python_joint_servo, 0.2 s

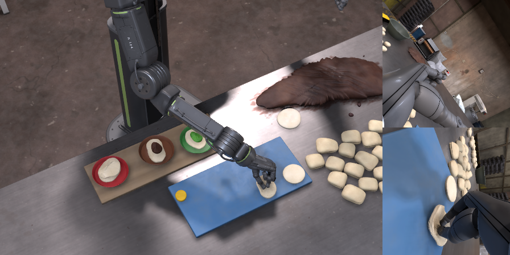R joints 29 16 -17 57 43 -38 -75, 646 -234 26, 45 -28 -84, 53 85 0, 0, tips 11 31 104, 14 44 105, 5 37 55, -8 33 50, -18 33 45. L joints 9 28 5 124 70 -44 73, 514 166 424, 25 -96 10, -96 -24 10, 81, tips 13 10 103, 18 -89 104, 3 -89 105, -11 -90 102, -24 -88 86. Torso joints 836. Camera 1119 -1091 1693, -38 43 -82, 75 66 -1
right.servo_j([0.499, 0.281, -0.303, 0.997, 0.756, -0.655, -1.310])
right.gripper.move(0.000)
right.move_thumb(0.011, 0.031, 0.104)
right.move_index(0.014, 0.044, 0.105)
right.move_middle(0.005, 0.037, 0.055)
right.move_ring(-0.008, 0.033, 0.050)
right.move_little(-0.018, 0.033, 0.045)
left.servo_j([0.157, 0.495, 0.079, 2.167, 1.224, -0.772, 1.275])
left.gripper.move(0.081)
left.move_thumb(0.013, 0.010, 0.103)
left.move_index(0.018, -0.089, 0.104)
left.move_middle(0.003, -0.089, 0.105)
left.move_ring(-0.011, -0.090, 0.102)
left.move_little(-0.024, -0.088, 0.086)
torso.move(0.836)

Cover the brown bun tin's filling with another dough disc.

right.servo_j([0.495, 0.288, -0.300, 1.024, 0.744, -0.677, -1.289])
right.move_thumb(0.013, 0.038, 0.102)
right.move_index(0.015, 0.035, 0.102)
right.move_middle(0.005, 0.037, 0.054)
right.move_ring(-0.008, 0.034, 0.049)
right.move_little(-0.018, 0.034, 0.044)
left.servo_j([0.158, 0.495, 0.079, 2.166, 1.223, -0.773, 1.276])
